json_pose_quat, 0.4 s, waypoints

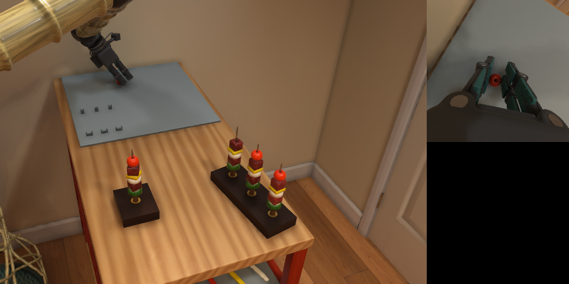R 650 358 40, 51 7 -86, 14 -99 1, 26. Base. Camera 305 -1060 803, 37 72 -59, 91 -42 5
{"arm": {"position": [0.650, 0.358, 0.040], "rotation": [0.016, -0.961, -0.070, -0.266], "gripper": 0.026}, "base": [0.000, 0.000, 0.000]}

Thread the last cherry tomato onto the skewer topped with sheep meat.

{"arm": {"position": [0.660, 0.309, 0.090], "rotation": [0.016, -0.961, -0.070, -0.267], "gripper": 0.024}}
